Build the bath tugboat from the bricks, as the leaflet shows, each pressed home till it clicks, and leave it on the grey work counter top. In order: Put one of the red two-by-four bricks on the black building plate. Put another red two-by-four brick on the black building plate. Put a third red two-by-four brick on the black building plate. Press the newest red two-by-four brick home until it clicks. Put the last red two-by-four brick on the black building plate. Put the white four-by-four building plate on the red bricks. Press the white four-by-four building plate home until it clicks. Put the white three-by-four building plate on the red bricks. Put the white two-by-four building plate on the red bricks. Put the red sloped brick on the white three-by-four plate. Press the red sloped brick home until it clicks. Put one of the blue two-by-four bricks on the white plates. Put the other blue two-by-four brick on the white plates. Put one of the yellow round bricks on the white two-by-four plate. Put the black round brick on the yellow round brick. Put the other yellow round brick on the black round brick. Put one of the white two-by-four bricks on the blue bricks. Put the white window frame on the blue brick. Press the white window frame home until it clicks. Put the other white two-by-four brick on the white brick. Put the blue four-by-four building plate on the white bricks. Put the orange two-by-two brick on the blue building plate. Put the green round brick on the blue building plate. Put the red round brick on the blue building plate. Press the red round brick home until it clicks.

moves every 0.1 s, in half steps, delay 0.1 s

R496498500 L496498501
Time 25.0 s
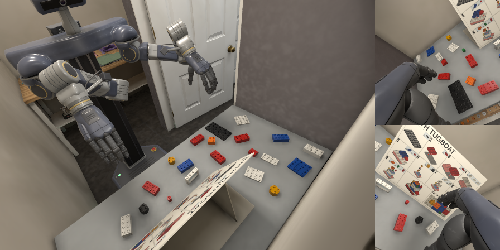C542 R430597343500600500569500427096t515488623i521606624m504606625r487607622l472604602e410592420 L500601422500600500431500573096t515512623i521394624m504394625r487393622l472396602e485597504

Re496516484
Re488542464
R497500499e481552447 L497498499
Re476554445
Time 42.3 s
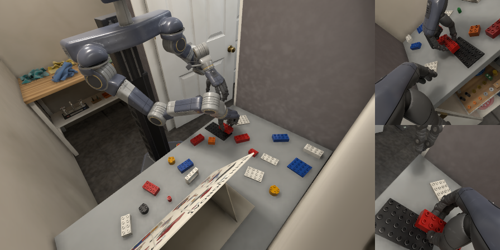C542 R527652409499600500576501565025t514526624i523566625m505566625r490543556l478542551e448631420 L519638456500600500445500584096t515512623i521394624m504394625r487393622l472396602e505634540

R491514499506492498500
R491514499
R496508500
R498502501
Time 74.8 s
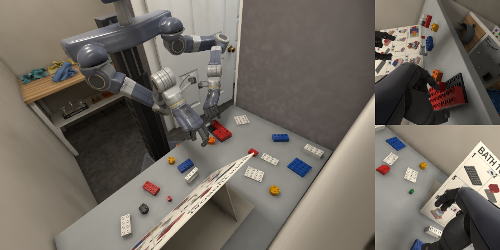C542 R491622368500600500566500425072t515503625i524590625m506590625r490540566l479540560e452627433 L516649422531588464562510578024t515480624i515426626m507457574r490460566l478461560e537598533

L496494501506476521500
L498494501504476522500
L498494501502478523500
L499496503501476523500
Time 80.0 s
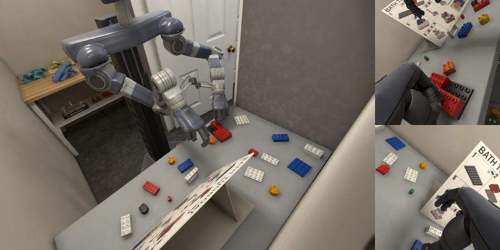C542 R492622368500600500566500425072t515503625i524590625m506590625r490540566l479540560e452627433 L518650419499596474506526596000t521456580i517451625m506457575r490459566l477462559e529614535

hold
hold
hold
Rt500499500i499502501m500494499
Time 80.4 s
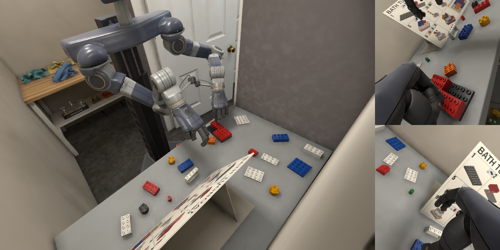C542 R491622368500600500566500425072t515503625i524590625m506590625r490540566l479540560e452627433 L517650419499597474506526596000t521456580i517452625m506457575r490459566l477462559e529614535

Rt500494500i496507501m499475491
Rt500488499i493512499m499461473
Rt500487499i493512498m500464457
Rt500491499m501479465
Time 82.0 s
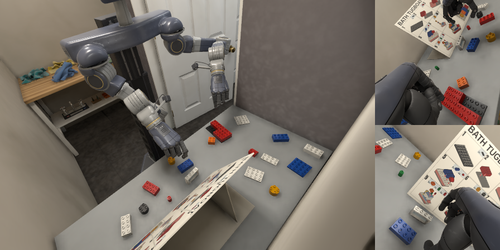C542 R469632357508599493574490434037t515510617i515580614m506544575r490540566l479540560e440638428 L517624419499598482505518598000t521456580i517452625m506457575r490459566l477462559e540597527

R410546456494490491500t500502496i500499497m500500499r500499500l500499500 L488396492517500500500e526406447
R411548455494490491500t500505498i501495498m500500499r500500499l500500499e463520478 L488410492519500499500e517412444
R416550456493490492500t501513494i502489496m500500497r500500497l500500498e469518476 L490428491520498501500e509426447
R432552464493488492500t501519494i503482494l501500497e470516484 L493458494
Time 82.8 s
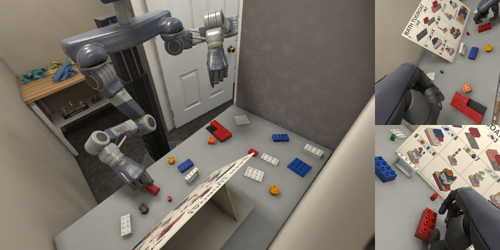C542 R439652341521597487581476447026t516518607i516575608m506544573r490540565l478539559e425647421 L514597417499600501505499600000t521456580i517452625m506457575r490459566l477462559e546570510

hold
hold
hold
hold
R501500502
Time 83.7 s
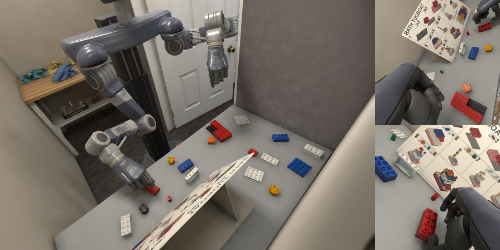C542 R439652341520597487581476447029t516516607i516578608m506544574r490540566l479539559e425647421 L514597417499600501505499600000t521456580i517452625m506457575r490459566l477462559e546571510

R498510501
R499530498498498501500
R501540497
R500532500499498498500
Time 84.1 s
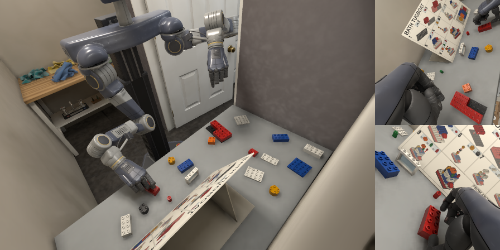C542 R439657340520597487582476448029t516516607i516578608m506544574r490540566l479539559e423648423 L514597417499600501505499600000t521456580i517452625m506457575r490459566l477462559e546571510

R498520501
R498508501500500500500
hold
hold
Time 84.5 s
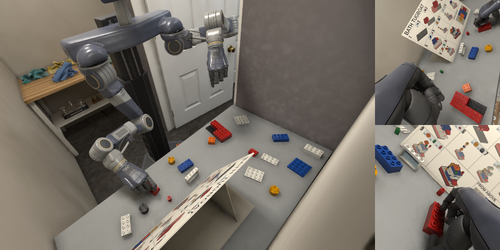C542 R439660340521597486582475448029t516516607i516577607m506544574r490540566l479539559e420649425 L514597417499600501505499600000t521456580i517452625m506457575r490459566l477462559e546571510

Rt500505500i500496501
hold
Ri501496501
Rt500499500i500500501
Rt500503499i500497500m500500499
R498504501t501507498i501493498m500500497r500500497l500500497
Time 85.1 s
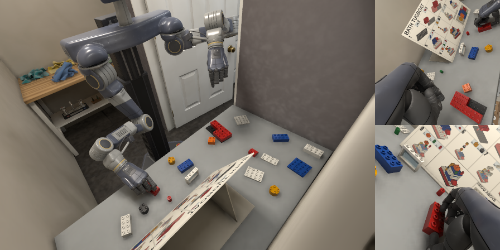C542 R440660340521597486582475448025t516519607i516575607m506544574r490540566l479539559e420649425 L514597417499600501505499600000t521456580i517452625m506457575r490459566l477462559e546571510

Rt501509497i501491497l501500497
Rm501500497r500500497
Rt501510498i501490498m501500497r500500497l501501498
Rm500500497l500500498
Rm500500497r500500497l500500498
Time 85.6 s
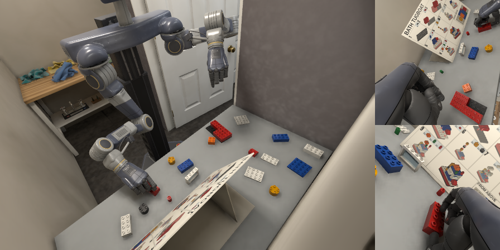C542 R440660340521597486582475448025t516519607i516575607m507544570r490540562l479539556e420649425 L514597417499600501505499600000t521456580i517452625m506457575r490459566l477462559e546571510

Rm500500497r500500497l500500498
hold
R498498501m500500497r500501498l500501498
R500486500500500500500
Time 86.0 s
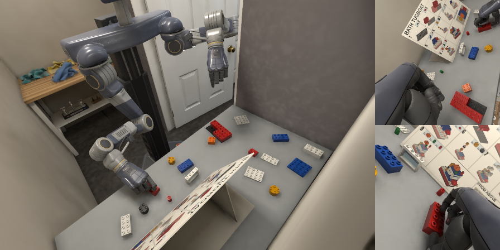C542 R440660340521597486582475448025t516519607i516575607m507544566r490540559l479540553e420649425 L514597417499600501505499600000t521456580i517452625m506457575r490459566l477462559e546571510

R504474505
R513466516500504500500t501510497i502491497m500501498r499501499l500501499e511496506
R527466535500510500500e495504532
R545472555500514500500e465514559
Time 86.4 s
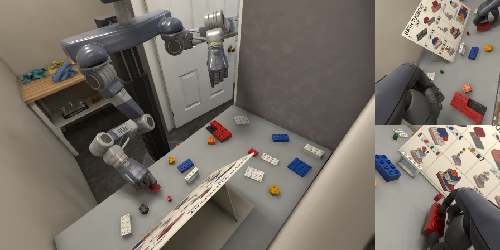C542 R442654342520597486581475446023t516521607i517573607m506544563r490541557l478541552e422648425 L514597417499600501505499600000t521456580i517452625m506457575r490459566l477462559e546571510

R557478568500514500500r500501499e415522562
R562480575500514500500e364524532
R567484577499512498500
R570488580499510498500
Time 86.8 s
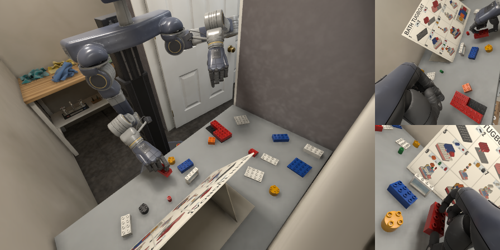C542 R455650357518597483575476438023t516521607i517573608m506545562r490542556l478541551e403653436 L514597417499600501505499600000t521456580i517452625m506457575r490459566l477462559e546570510

R570490580501510497500
R570494580501510497500
R568494581502510499500
R568494581502510499500
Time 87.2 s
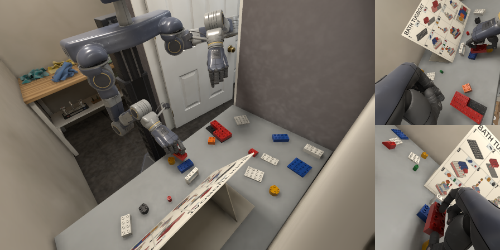C542 R471648374517597482570475433023t516521607i517573608m506545562r490542556l478541551e390653432 L514597417499600501505499600000t521456580i517452625m506457575r490459566l477462559e546571510

R568496579500510500500
R566498579500510500500
R566500579500510500500
R568500579500510500500
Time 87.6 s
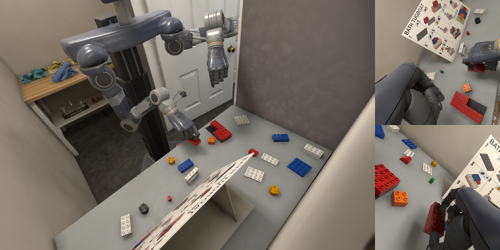C542 R487647392516597481564475427023t516521607i517573608m506545562r490542556l478541551e401653438 L514597417499600501505499600000t521456580i517452625m506457575r490459566l477462559e546571510

R567502577500512500500
R567504577500514500500
R561506573499514498500
R549510560499514498500
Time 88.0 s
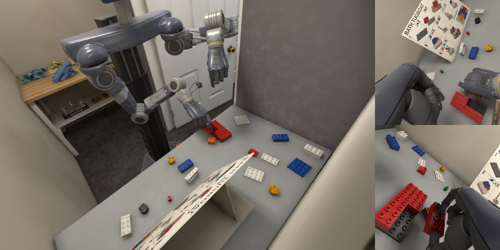C542 R502648409514597479557475421023t516521607i517573608m506545562r490542556l478541551e413649448 L514597417499600501505499600000t521456580i517452625m506457575r490459566l477462559e546571510

R532510539500510500500
R513504516
hold
hold
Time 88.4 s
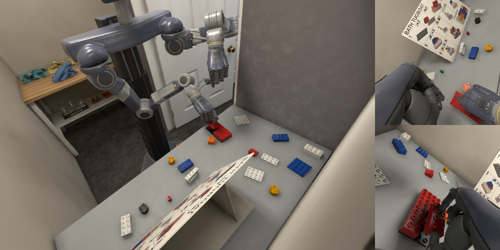C542 R509650416513597478552475418023t516521607i517573608m506545562r490542556l478541551e419645454 L514597417499600501505499600000t521456580i517452625m506457575r490459566l477462559e546571510

hold
hold
Rt502509498r500501499
R496500500
hold
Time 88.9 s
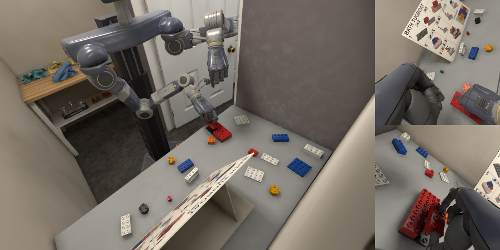C542 R509650416513597478552475418023t516521607i517573608m506545562r490543556l478541551e419645454 L514597417499600501505499600000t521456580i517452625m506457575r490459566l477462559e546571510

R496500500t502506498i500494498
Rt502504499i500496499
hold
R498500501502502499500m500500501r500500501
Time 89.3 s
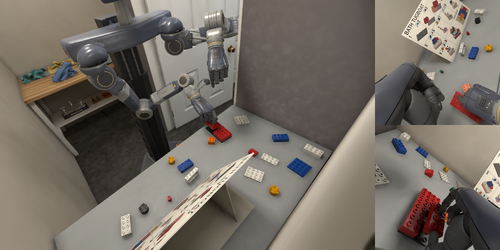C542 R508650416513597478552475418024t517520607i517573608m506545562r490543556l478541551e419645453 L514597417499600501505499600000t521456580i517452625m506457575r490459566l477462559e546571510

R494508502507504502500t500504499e502496510
R492518501510506503500
R492522501507504502500
R496524500
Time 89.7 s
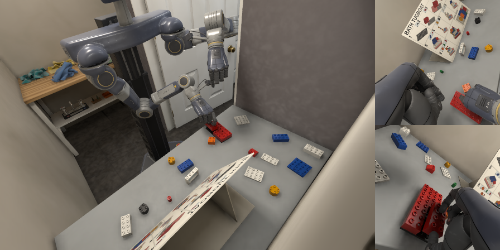C542 R508653416511598482549479416024t517520607i517573608m506545563r490543557l478541551e419645455 L514597417499600501505499600000t521456580i517452625m506457575r490459566l477462559e546571510

R500518500
R502512499
R502508499
R500506500
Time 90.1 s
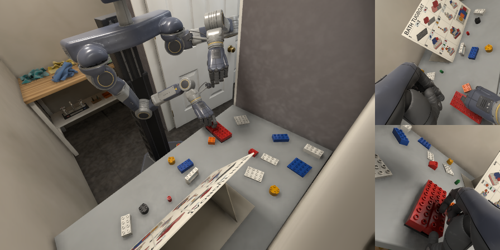C542 R508657416511598483549480415024t517520607i517573608m506545563r490543557l478541551e418646453 L514597417499600501505499600000t521456580i517452625m506457575r490459566l477462559e546571510

hold
Ri500496498
Rt500505498i500494498
Rt500507498r500500499
Rt500508498i501492498
R497498499t500509497i501491497m500500499
R497496499501498502500
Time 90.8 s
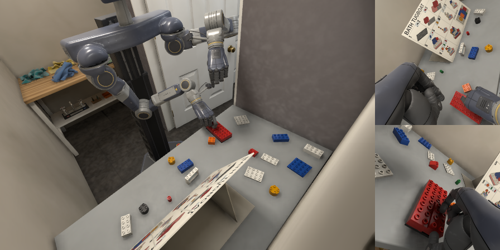C542 R508657416511598483549480415024t517520607i517573607m506545563r490543556l478541551e418646453 L514597417499600501505499600000t521456580i517452625m506457575r490459566l477462559e546571510

R497498499501496502500t501510498i501490497
R498500501499496503500
R498504501t501509498i501491497
R498510501500498500500t501506498i501494498
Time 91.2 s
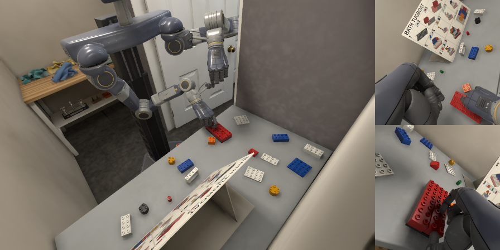C542 R508657416510598483552480417023t516521607i517573607m506545562r490543556l478541551e418646453 L514597417499600501505499600000t521456580i517452625m506457575r490459566l477462559e546571510

R498516501t501505499i501495499
R498522501t501506499i501493498
R498528501t501507499
R498532501t501508499i501491499
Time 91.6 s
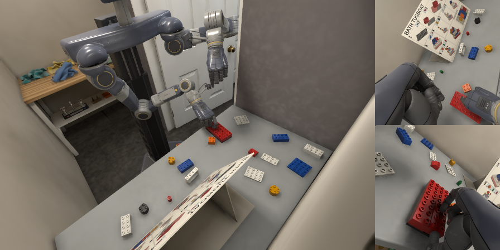C542 R508658416511598483552479417024t517520606i517574605m506545562r490543556l478541551e417646452 L514597417499600501505499600000t521456580i517452625m506457575r490459566l477462559e546571510

R498534501t500509498
R498536501t500510498i501489500
R498536501
hold
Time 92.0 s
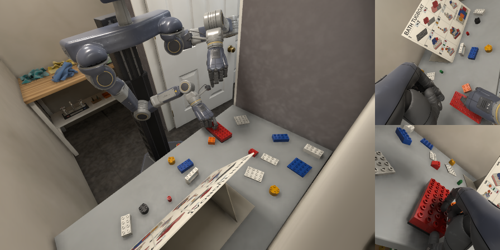C542 R508659416512598482551478417024t516520606i517575603m506545562r490543556l478541551e416647452 L514597417500600501505499600000t521456580i517452625m506457575r490459566l477462559e546571510

hold
R498516501t501516496i502484499m500500501
R498500501t501515496i502485498
R498498501t500505498i500495499
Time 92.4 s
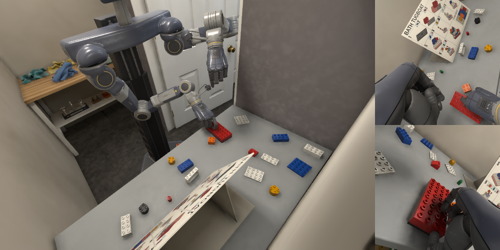C542 R508659416511598483551479417024t516520607i517574604m506545563r490543556l478541551e417647452 L514597417499600501505499600000t521456580i517452625m506457575r490459566l477462559e546571510

Rt500499499i500501499m500500499
Rt498498499i499503500m500500499
Rt499496501i499504503
Rt499496503i499504506
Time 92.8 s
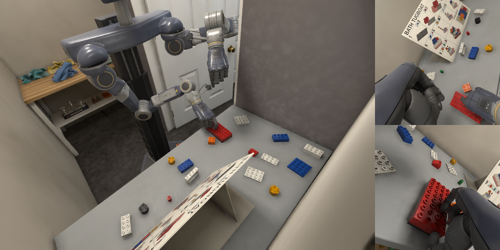C542 R508659416510598483552480417027t515518606i517575604m506545562r490543556l478541551e417646452 L514597417499600501505499600000t521456580i517452625m506457575r490459566l477462559e546571510

Ri499504506
R497502499i499505505
Ri499505504
Ri499505504
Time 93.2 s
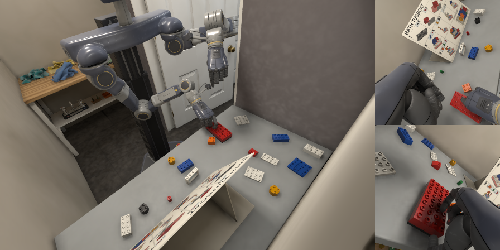C542 R508658417511598483552480417030t515515609i516576608m506545562r490543556l478541551e417646452 L514597417499600501505499600000t521456580i517452625m506457575r490459566l477462559e546571510

Ri499505504
Ri499506504
R499506496
R499490496
R497476497i500505502
R497478497i500501500
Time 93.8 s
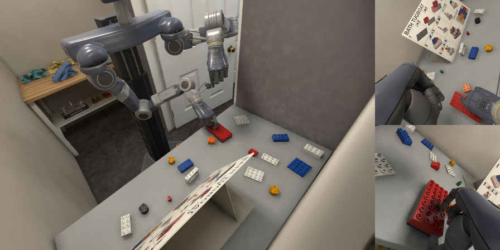C542 R508655416510598483552480417033t515515609i515582612m506545562r490543556l478541551e419646453 L514597417499600501505499600000t521456580i517452625m506457575r490459566l477462559e546571510

Rt500498501i500498498m500499505r500500503l500499501
R496496501m500499506r500499504l500498505
Rt500498501i500499499m500501507r500498507l500499504
Ri500500501m500500506
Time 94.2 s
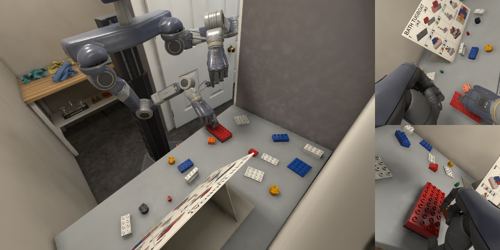C542 R508654416510598483552480417034t515514610i515580611m506544568r490542560l478540555e419645453 L514597417499600501505499600000t521456580i517452625m506457575r490459566l477462559e546571510

Rm500500505r499500503l501500502
R503494501500494500500m500499504r500500502 L498492518
R510484505500482500500r500500502l500500502 L501478547499496498500
R520480507500472500500l500500502e508496503 L506474575499494498500
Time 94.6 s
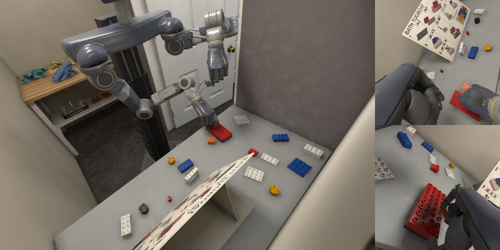C542 R509653416510598484555481419034t515513610i515581612m506544574r490541564l479540557e419645453 L515596420499600501504499600000t521456580i517452625m506457575r490459566l477462559e546571512

R528482511499466498500r500499501e510496503 L510482597500496500500
R537488511501464497500t501508496i501492496r500499501l501499502 L512492607500496500500
R543492511502462499500t500505499i500498500 L510498608500496500500e456540601
R547494511500462500500t500509499i501491498m500500498r500500498l500500499 L509500606e449544593
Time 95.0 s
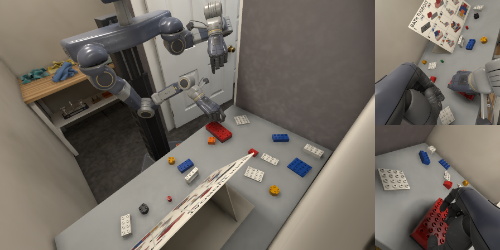C542 R517650419514598487575481436028t516517608i516576610m506543574r490540566l479539559e422644454 L518592441500600499500501600000t521456580i517452625m506457575r490459566l477462559e541575531

R551496514499464498500t501501498i501497498m499500500r500501500l500500501 L511502605503498501500e441550590
R553498516499464498500t501503498i501494497r500500501l500500501 L512506607503496501500
R555500515501464497500t501506497i501495497m500500501r500500501l501500500 L510510608502496499500
R553502514502464499500t501515495i502488494m501500497r500500497l500500498 L508514598500496500500
